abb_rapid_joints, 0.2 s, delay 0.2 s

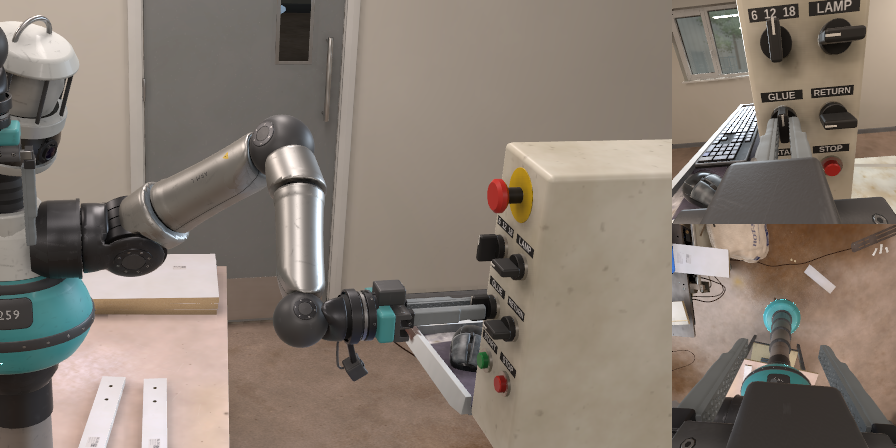R joints 157 13 -111 79 -27 103 -119, 278 1 1597, 0 0 -100, 0 -100 0, 80. L joints -26 137 -3 104 -133 97 -52, 362 594 1505, 0 100 0, 100 0 0, 11. Torso joints 536. Camera 1438 108 2089, -89 24 -38, 24 97 6
T_ROB_R: MoveAbsJ [157.0,12.7,-110.7,79.0,-26.6,102.7,-118.8], vmax, fine, tool0;
T_ROB_R: g_MoveTo 80.0;
T_ROB_L: MoveAbsJ [-26.2,136.5,-3.1,103.6,-133.2,97.3,-51.8], vmax, fine, tool0;
T_ROB_L: g_MoveTo 10.9;
Set_torso [536.0];

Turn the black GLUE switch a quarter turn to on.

T_ROB_R: MoveAbsJ [157.0,12.8,-110.7,79.0,-26.6,102.7,-118.8], vmax, fine, tool0;
T_ROB_L: MoveAbsJ [-26.2,136.6,-3.1,103.6,-133.2,97.3,-51.8], vmax, fine, tool0;
T_ROB_L: g_MoveTo 26.9;
